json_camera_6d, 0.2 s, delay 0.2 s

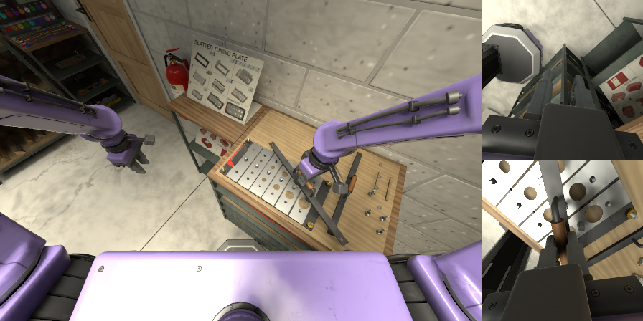R 214 65 535, 1 53 85, 90 -36 22, 16. L -354 20 577, 0 54 84, 4 -84 53, 28. Base. Head 0 58. Camera 630, 0 -53 -85
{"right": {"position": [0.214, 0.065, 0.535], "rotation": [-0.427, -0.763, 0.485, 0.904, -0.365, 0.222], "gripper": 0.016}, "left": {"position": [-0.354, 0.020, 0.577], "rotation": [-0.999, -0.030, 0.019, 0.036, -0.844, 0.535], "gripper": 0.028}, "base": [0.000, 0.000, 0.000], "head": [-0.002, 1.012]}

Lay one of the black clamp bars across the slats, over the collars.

{"right": {"position": [0.126, 0.069, 0.532], "rotation": [-0.713, -0.594, 0.373, 0.701, -0.606, 0.376], "gripper": 0.000}, "left": {"position": [-0.355, 0.021, 0.576], "rotation": [-0.999, -0.029, 0.020, 0.036, -0.845, 0.534], "gripper": 0.028}, "base": [0.000, 0.000, 0.000], "head": [-0.003, 1.011]}
